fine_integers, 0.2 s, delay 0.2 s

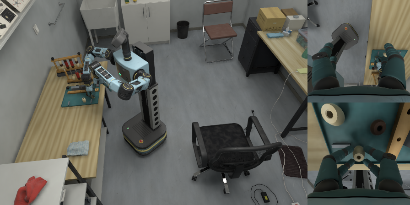R 343 -285 825, 0 0 -100, -59 -81 0, 21, tips 18 -19 130, 19 18 130, -19 19 130, -19 -18 130. L 349 36 1126, 0 0 -100, 81 -59 0, 112, tips 19 66 131, 19 -66 131, -19 -66 131, -19 66 131. Base. Camera 784 1250 2262, -41 -54 -74, -76 65 -5
34328,-28499,82467,29863,-9703,-32,2078,1838,-1867,13033,1857,1831,13028,-1857,1877,13008,-1857,-1778,13045,34891,3647,112612,27987,14246,-19,11170,1855,6609,13105,1857,-6607,13105,-1857,-6607,13105,-1857,6614,13101,0,0,0

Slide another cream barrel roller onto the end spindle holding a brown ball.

34316,-28496,81962,29870,-9704,24,2263,1838,-1967,13133,1857,1931,13128,-1857,1977,13108,-1857,-1977,13145,34863,3659,112618,27989,14247,-17,11170,1855,6610,13104,1857,-6607,13105,-1857,-6607,13104,-1857,6614,13101,1,1,2
